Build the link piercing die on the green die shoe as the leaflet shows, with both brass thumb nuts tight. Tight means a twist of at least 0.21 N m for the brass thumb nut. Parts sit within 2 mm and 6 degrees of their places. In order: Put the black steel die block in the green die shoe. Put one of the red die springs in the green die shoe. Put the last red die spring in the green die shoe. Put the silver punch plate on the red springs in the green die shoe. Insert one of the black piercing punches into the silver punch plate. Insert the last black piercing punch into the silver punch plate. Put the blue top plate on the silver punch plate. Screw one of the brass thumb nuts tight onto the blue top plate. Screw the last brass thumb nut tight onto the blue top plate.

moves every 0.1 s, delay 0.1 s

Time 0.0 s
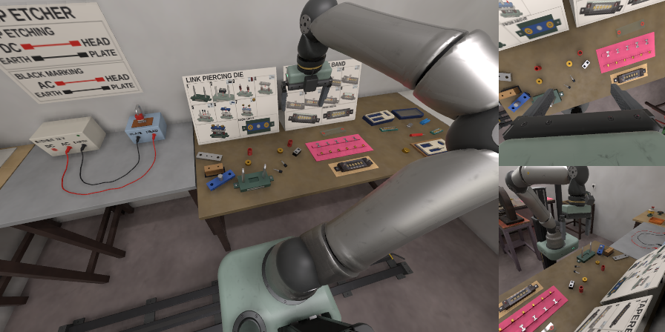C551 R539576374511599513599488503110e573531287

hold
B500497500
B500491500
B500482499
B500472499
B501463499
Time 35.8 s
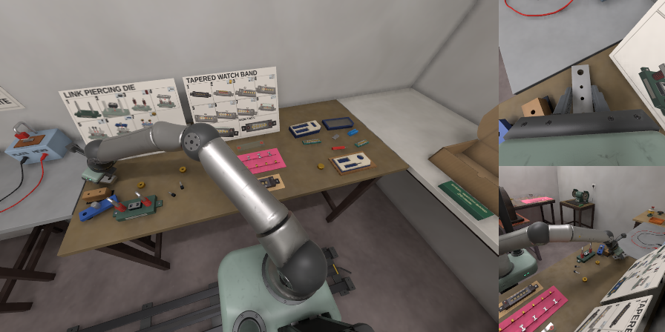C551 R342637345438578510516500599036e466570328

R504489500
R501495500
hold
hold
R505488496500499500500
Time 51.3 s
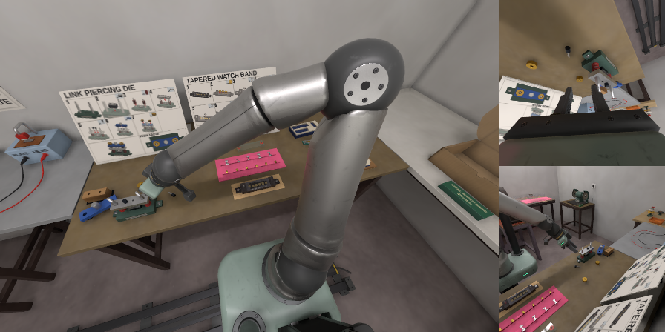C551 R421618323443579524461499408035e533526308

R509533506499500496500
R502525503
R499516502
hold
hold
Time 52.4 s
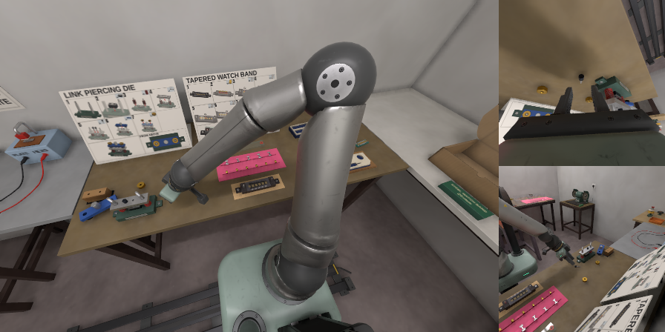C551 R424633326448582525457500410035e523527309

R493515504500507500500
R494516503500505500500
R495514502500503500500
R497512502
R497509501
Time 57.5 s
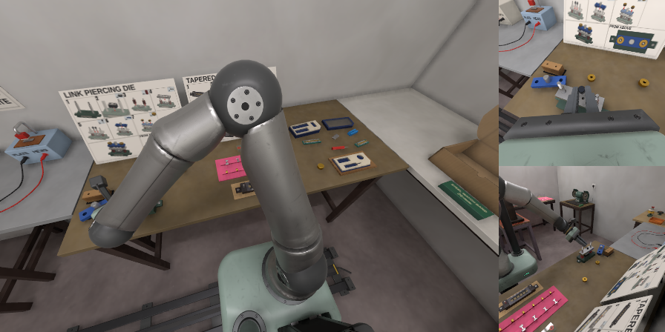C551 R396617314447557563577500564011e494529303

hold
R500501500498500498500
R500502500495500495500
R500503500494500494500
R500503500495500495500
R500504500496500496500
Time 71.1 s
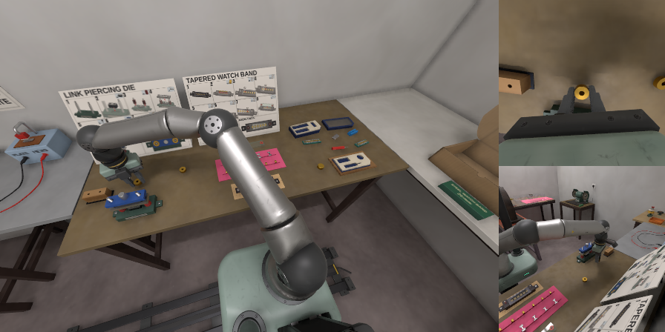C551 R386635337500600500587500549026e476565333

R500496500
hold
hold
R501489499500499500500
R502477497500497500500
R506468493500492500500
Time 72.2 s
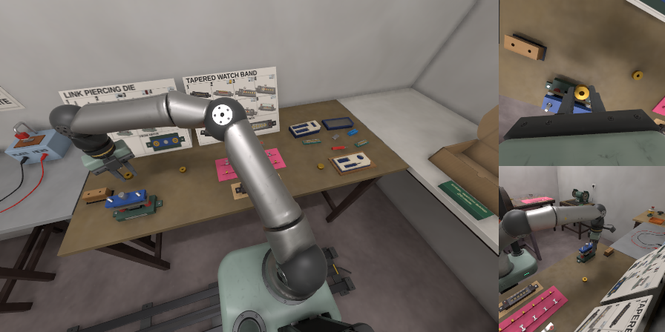C551 R392616330500600500570500572026e483555330

R513492484499483500500
R513493484499482500500
R513495484500482500500
R512496484500483500500
R511498486500486500500
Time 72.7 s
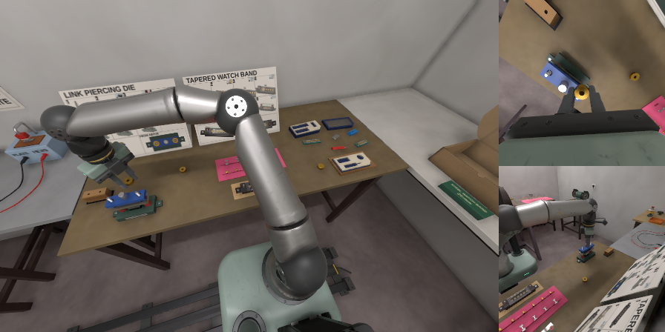C551 R400612320500600500539500592026e490551331

R509500488500488500500e506501504
R506505492500492499500
R503509496499496499500
R501506498499498500500
hold
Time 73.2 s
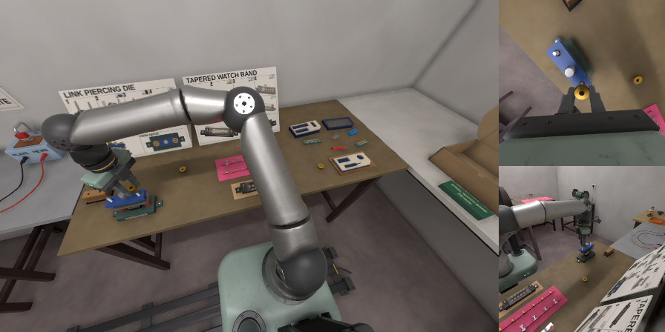C551 R403614316500600500526500596026e492552332

hold
hold
hold
R500504501
R501508501
R501509500
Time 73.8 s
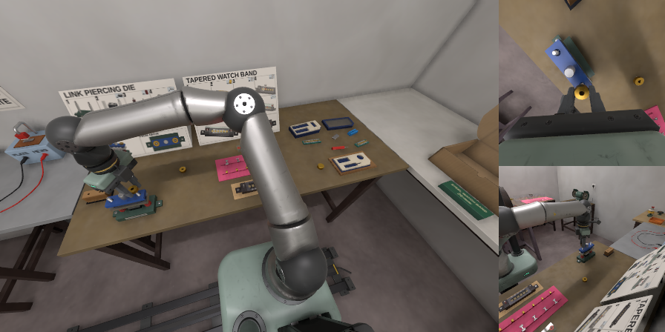C551 R403616316500600500526500596026e492553333

R500508500
R499507501
R500506500
R500504500
hold
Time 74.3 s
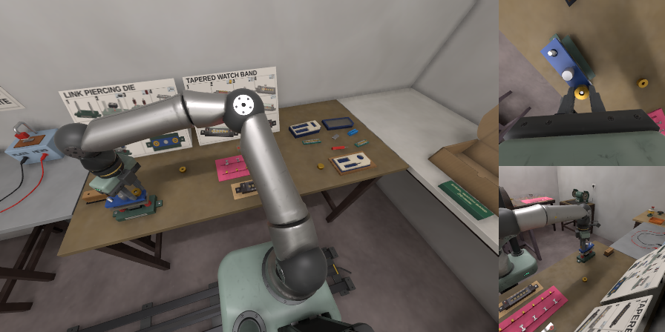C551 R403619316500600500526500596026e492554334

hold
R500501500500523500500
R500501500500546500500
R500501500500555500500e500484485
R500501501500555500500
R500501501500555500500
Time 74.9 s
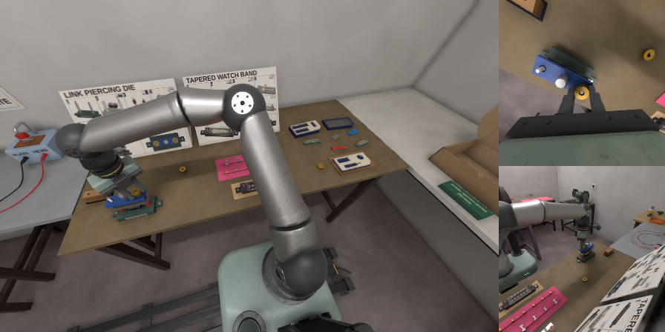C551 R403619316500600500580500560026e492547327

R500501501500555499500
R501501501500554499500e498486483
R501501501501554499500
R501501501501555499500
R501501501500555499500
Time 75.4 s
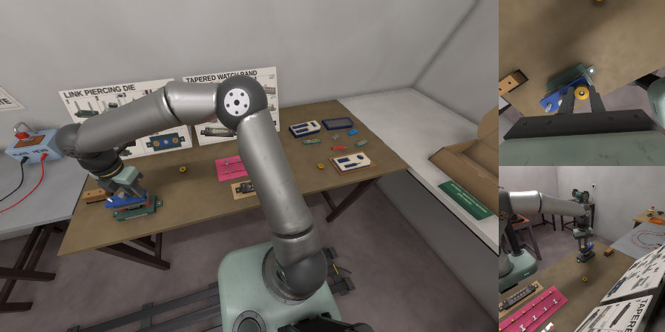C551 R403620316500600500592500462026e491539317

R501501501500555499500e497491484
R502501501500555499500
R502501501500555499500
R502501500500555499500
R502501500500554499500
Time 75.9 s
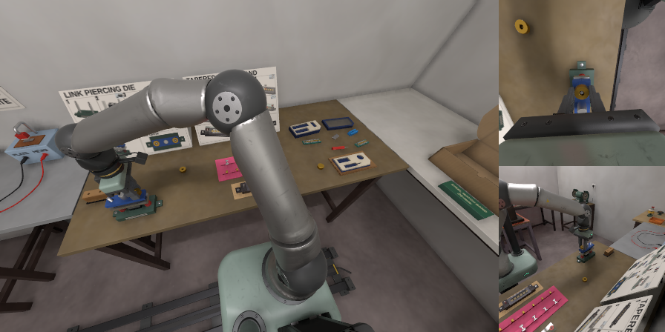C551 R403619316499600500512500401026e489534307

R502501500500554499500
R502501500500555499500e496496489
R502501500499555499500
R502501500499554499500
R502501499500554499500
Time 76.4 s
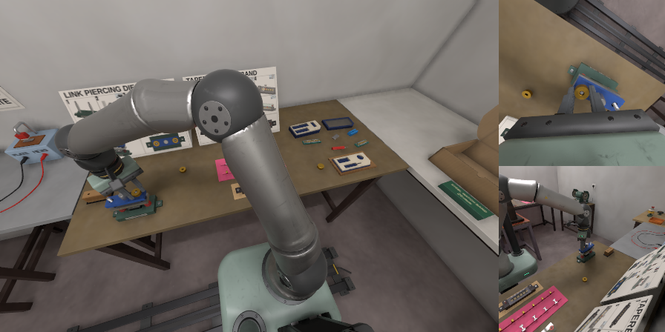C551 R403620316500600500421500439026e487531300

R501501499500555499500
R501501499499555500500
R501501499500554500500
R501501499500554499500
R501501499500555500500
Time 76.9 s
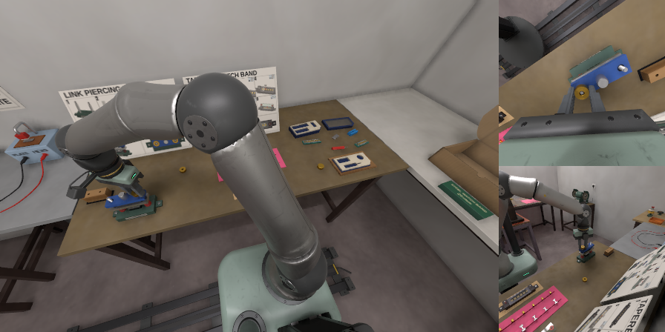C551 R403620316500600500407500538026e485530293

R501501499500555500500
R500501500500555500500
R500502500500551500514
R500501500500531500510
R500500500500510500500
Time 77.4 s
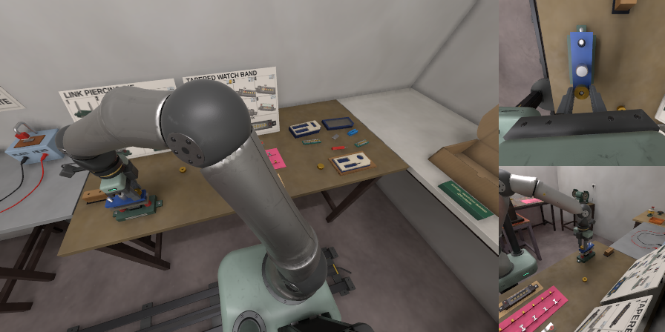C551 R403620316500600500480500598040e483529288

hold
R500500500500496500500
R500500499500477500500e502501508
R500500500500456500500
R500500501500447500500
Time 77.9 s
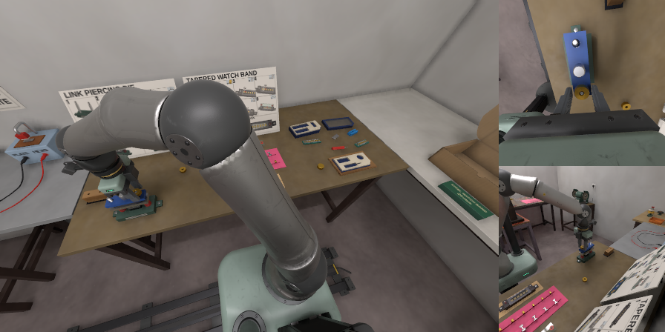C551 R403620316500600500460500592036e484529291

R500500499500445500500
R500501500500445500500
R500501500500445500500
R500500500500446500500
R500500500500446500500
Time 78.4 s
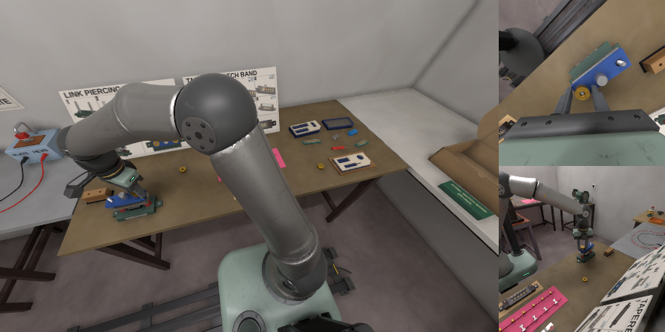C551 R403620316500600500401500512036e486530296

R500500500500445499500
R500500500500445499500e504505516
R500500500499446500500
R500500501499446500500
R500500500500445500500
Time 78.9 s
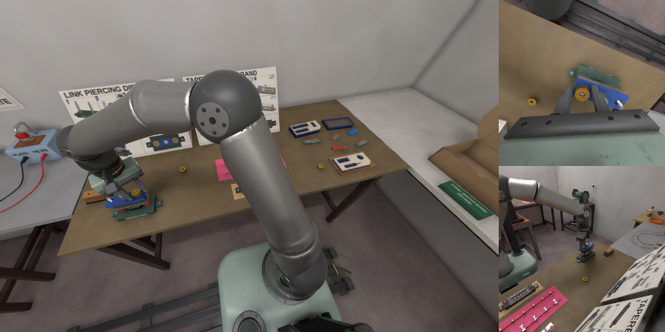C551 R403620316500600500440500420036e488532303

R500501500500445500500
R500500500500446500500
R500500500500446500500
R500500500500445500500e504509518
R500500500500445500500
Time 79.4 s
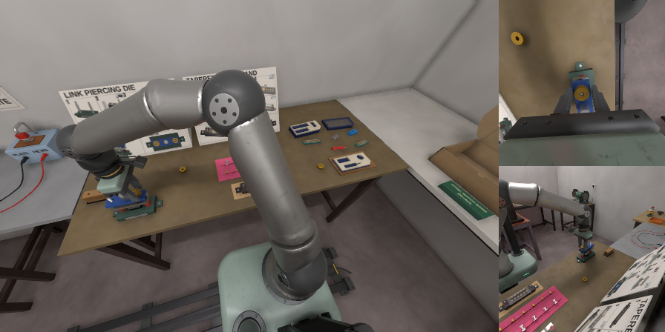C551 R403620316500600500539500408036e490536312

R500500500500446500500
R500500499500446500500
R500501500500445500500e503513520
R500501500500445500500
R500500500500446500500
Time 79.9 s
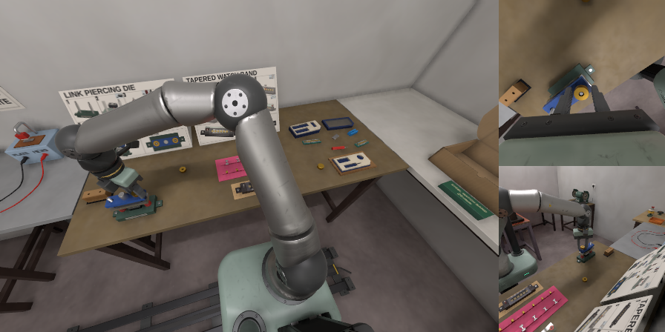C551 R403620316500600500599500488036e491542322

R500500500500446500500
R500500501500446500500
R500500500500449500500e500518518
R500500499500468500500
hold
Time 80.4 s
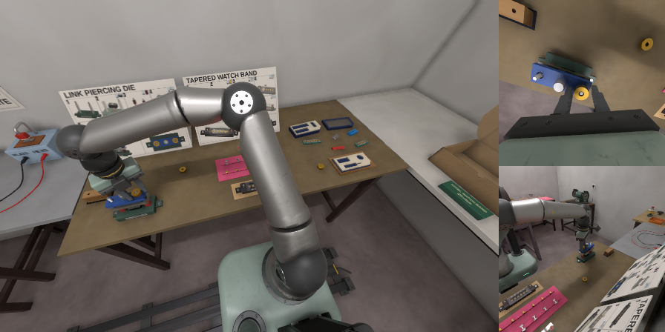C551 R403620316500600500566500575036e492550330

hold
R500500500499500500482
hold
hold
hold
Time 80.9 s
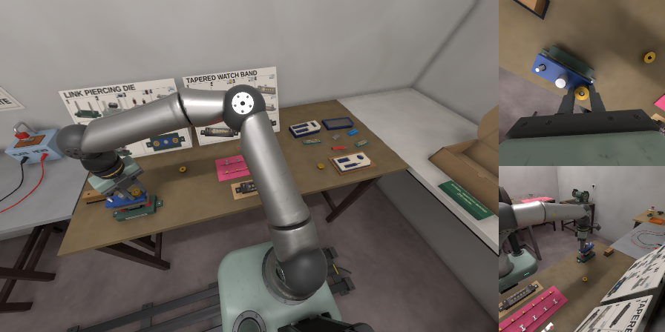C551 R403620316500600500563500578026e492550330

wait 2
R500500501500524500500
R500500501500547500500
R500500501500555500500
R500500501500555499500
R501500501500555499500e498487483
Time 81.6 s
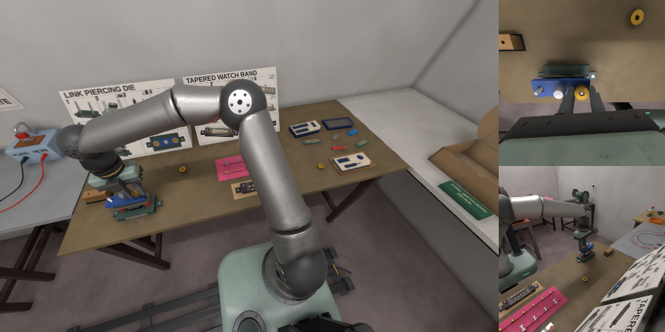C551 R403620316500600499599500513026e491543323

R501500501501555500500
R501500501501555499500
R501500501500556499500
R501500501500556499500
R502500501500555499500e497491485
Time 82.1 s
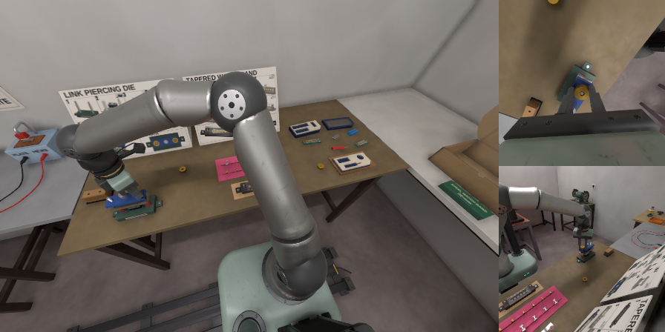C551 R403620316499600500561500421026e490536313

R502500501500555499500
R502500501500555499500
R502500500500555499500
R502500500500555499500
R502500500500555499500
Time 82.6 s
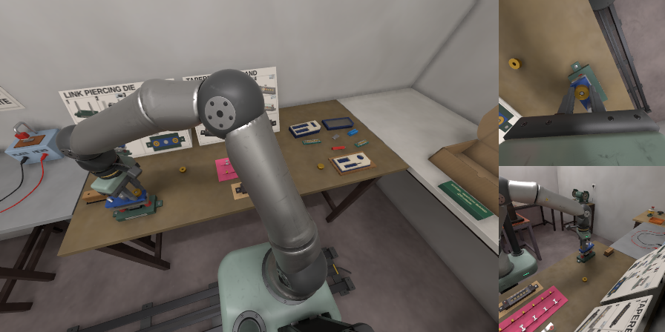C551 R403620316499600500462500407026e488532304

R502500500500555499500
R502500500499555499500e497497490
R502500500499555499500
R501500499500555499500
R501500499500556500500
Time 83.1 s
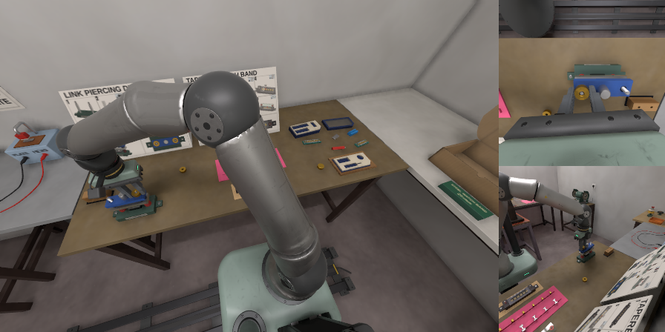C551 R403620316500600500401500486026e486531297

R501500499500556500500
R501500499500555500500
R501500499500555500500
R501500499500555500500
R500500500500555500500
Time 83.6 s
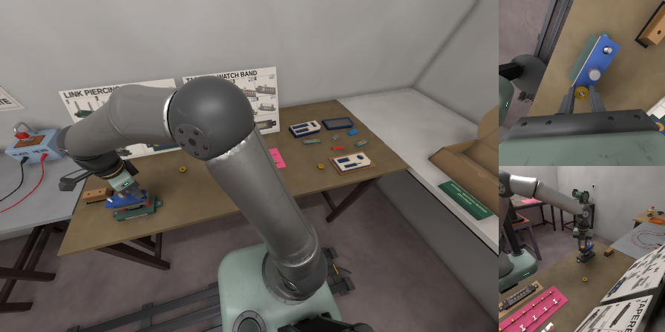C551 R403620316500600500448500585026e484529291

R500500500500551500514
R500500500500531500509
R500500500500511500500
hold
R500500499500496500500
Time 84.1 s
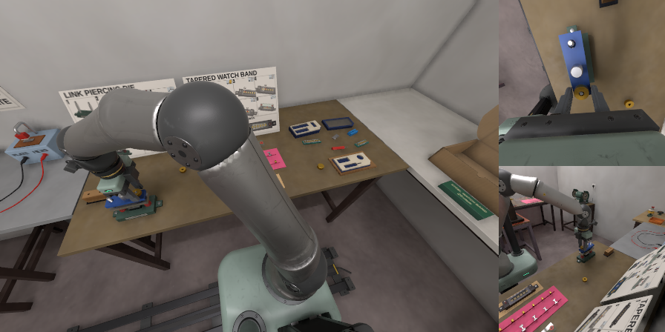C551 R403620316500600500484500599035e483529288

R500500500500476500500e503501508
R500500500500456500500
R500500501500447500500
R500500499500445500500
R500501500500445500500
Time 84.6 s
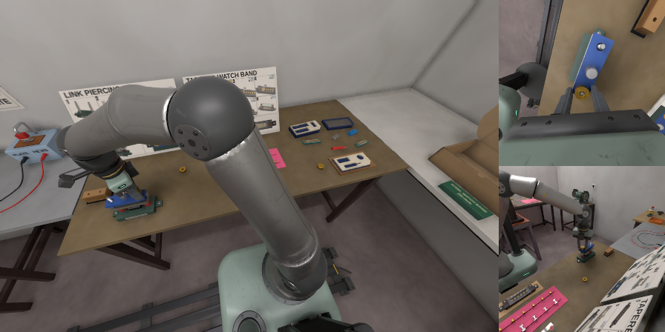C551 R403620316500600500420500560035e485529293

R500501500500445500500
R500500500500446500500
R500500500500446500500
R500500500500445499500
R500500500500445499500e504505516
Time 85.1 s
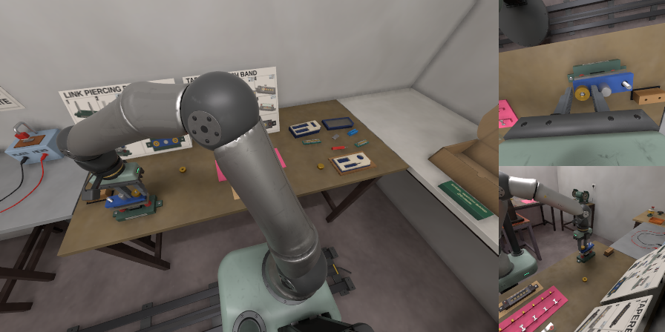C551 R403620316500600500408500461035e486531298

R500500500500446500500
R500500501499446500500
R500500500499445500500
R500501500500445500500
R500500500500446500500
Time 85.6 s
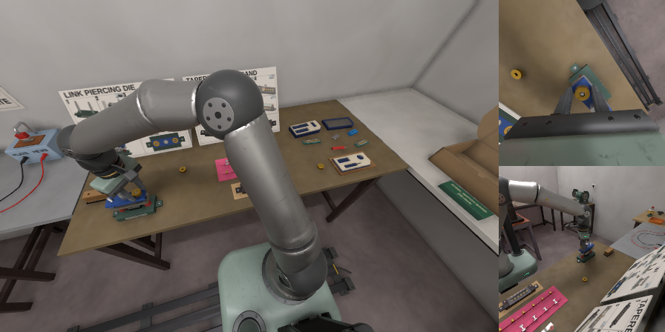C551 R403620316500600500488500401035e488533306

R500500500500446500500
R500500500500445500500e504509518
R500500499500445500500
R500500501500446500500
R500500500500446500500
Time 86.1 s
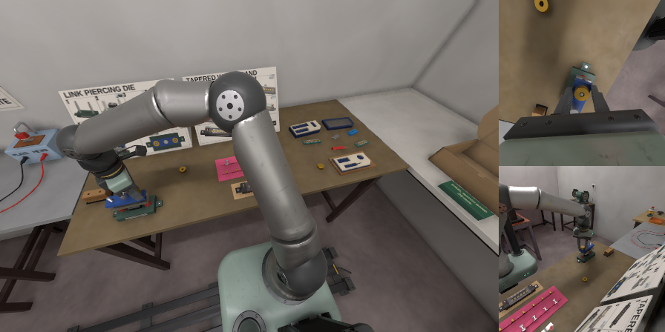C551 R403620316500600500580500440035e490538315

R500501500500445500500
R500501500500445500500e503514520
R501500500500446500500
R500500500500446500500
R500500499500445500500
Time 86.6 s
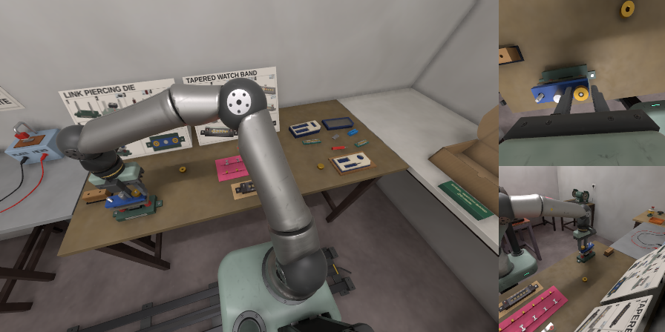C551 R403620316500600500592500539035e492545325

R500500500500449500500e500517518
R500500500499469500500
R500501500499490500500
R500500500500499500500
R500500500500500500483
